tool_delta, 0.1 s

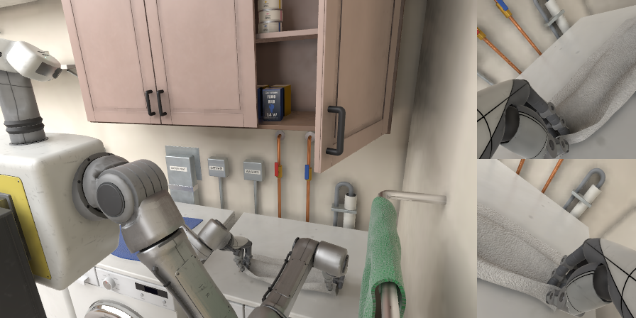R 260 716 783, 3 100 6, 45 -6 89, 2, tips 19 50 133, 25 69 135, 6 67 134, -11 64 131. L -19 717 906, 4 100 5, -61 7 -79, 2, tips 17 -40 135, 27 -56 136, 7 -60 135, -11 -52 132. Camera 754, -2 32 95, 100 5 0

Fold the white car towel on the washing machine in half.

R500498502500500500498t502522489i498486496m500494498r500501500 L500503502500500500498t503472488i494515493m499509496r500500500
